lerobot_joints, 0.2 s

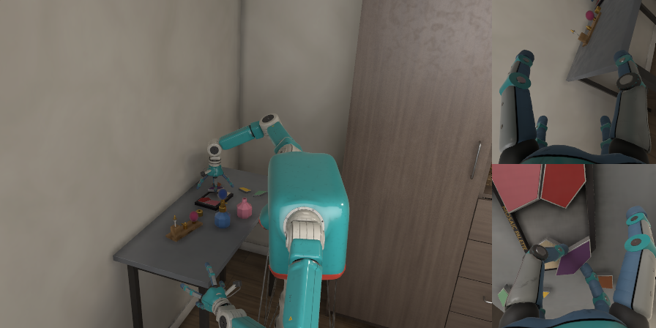R joints 42 94 -64 87 99 -65 82, 381 -603 44, 0 -1 -100, 19 -98 1, 28, tips 0 -20 124, 85 0 117, 0 22 124, -85 0 117. L joints 4 64 -47 124 25 13 89, 345 167 74, 53 -84 -7, -82 -50 -28, 126, tips 0 73 123, 73 0 123, 0 -73 123, -73 0 123. Torso joints 392. Base. Camera 172 1425 1098, 3 -91 -41, -100 -4 2
{"right_j1.pos": 42.3, "right_j2.pos": 94.0, "right_j3.pos": -64.1, "right_j4.pos": 86.9, "right_j5.pos": 98.6, "right_j6.pos": -64.5, "right_j7.pos": 81.7, "right_grip.pos": 23, "right_thumb_x.pos": 0.0, "right_thumb_y.pos": -19.7, "right_thumb_z.pos": 123.9, "right_index_x.pos": 84.7, "right_index_y.pos": 0.0, "right_index_z.pos": 116.6, "right_middle_x.pos": 0.0, "right_middle_y.pos": 22.1, "right_middle_z.pos": 123.5, "right_ring_x.pos": -85.5, "right_ring_y.pos": 0.0, "right_ring_z.pos": 116.7, "left_j1.pos": 3.6, "left_j2.pos": 64.2, "left_j3.pos": -46.6, "left_j4.pos": 123.9, "left_j5.pos": 25.5, "left_j6.pos": 13.5, "left_j7.pos": 88.7, "left_grip.pos": 100, "left_thumb_x.pos": 0.0, "left_thumb_y.pos": 72.7, "left_thumb_z.pos": 123.1, "left_index_x.pos": 72.8, "left_index_y.pos": 0.0, "left_index_z.pos": 123.1, "left_middle_x.pos": 0.0, "left_middle_y.pos": -72.8, "left_middle_z.pos": 123.1, "left_ring_x.pos": -72.8, "left_ring_y.pos": 0.0, "left_ring_z.pos": 123.1, "t1.pos": 391.8, "forward.pos": 0.0, "left.pos": 0.0, "turn_left.pos": 0.0}

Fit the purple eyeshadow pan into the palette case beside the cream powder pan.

{"right_j1.pos": 42.9, "right_j2.pos": 92.7, "right_j3.pos": -64.3, "right_j4.pos": 85.4, "right_j5.pos": 98.1, "right_j6.pos": -66.1, "right_j7.pos": 81.3, "right_grip.pos": 11, "right_thumb_x.pos": 0.0, "right_thumb_y.pos": -14.1, "right_thumb_z.pos": 121.8, "right_index_x.pos": 84.4, "right_index_y.pos": 0.0, "right_index_z.pos": 116.8, "right_middle_x.pos": 0.0, "right_middle_y.pos": 13.7, "right_middle_z.pos": 120.7, "right_ring_x.pos": -85.6, "right_ring_y.pos": 0.0, "right_ring_z.pos": 116.5, "left_j1.pos": 3.6, "left_j2.pos": 64.2, "left_j3.pos": -46.6, "left_j4.pos": 123.8, "left_j5.pos": 25.5, "left_j6.pos": 13.5, "left_j7.pos": 88.7, "left_grip.pos": 100, "left_thumb_x.pos": 0.0, "left_thumb_y.pos": 72.7, "left_thumb_z.pos": 123.1, "left_index_x.pos": 72.8, "left_index_y.pos": 0.0, "left_index_z.pos": 123.1, "left_middle_x.pos": 0.0, "left_middle_y.pos": -72.8, "left_middle_z.pos": 123.1, "left_ring_x.pos": -72.8, "left_ring_y.pos": 0.0, "left_ring_z.pos": 123.1, "t1.pos": 391.8, "forward.pos": 0.0, "left.pos": 0.0, "turn_left.pos": 0.0}
